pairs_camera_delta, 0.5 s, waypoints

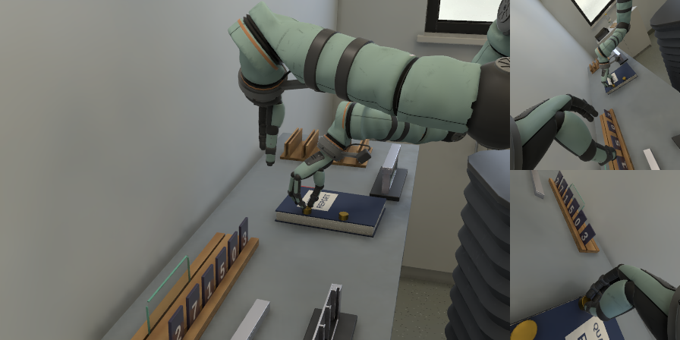R 110 72 1290, -1 93 36, -98 6 -19, 3, tips 10 30 104, 18 47 104, 4 45 103. L 22 -30 894, 0 93 36, 1 36 -93, 55, tips 12 -5 104, 18 -73 105, 4 -73 105. Base. Camera 571, 1 -94 -35

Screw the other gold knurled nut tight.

R: position x=+1 y=-3 z=-2 rotation rx=+0.0 ry=+21.4 rz=+8.0 grip=-2 thumb thumb_x=+3 thumb_y=+4 thumb_z=-1 index index_x=+0 index_y=-1 index_z=+0 middle middle_x=+0 middle_y=+2 middle_z=+1 | L: position x=-2 y=+1 z=+0 rotation rx=+0.0 ry=+0.0 rz=-0.1 grip=+1 thumb thumb_x=+0 thumb_y=+1 thumb_z=+0 middle middle_x=+0 middle_y=+0 middle_z=-1 | base forward=+0 left=+0 turn_left=+0.0
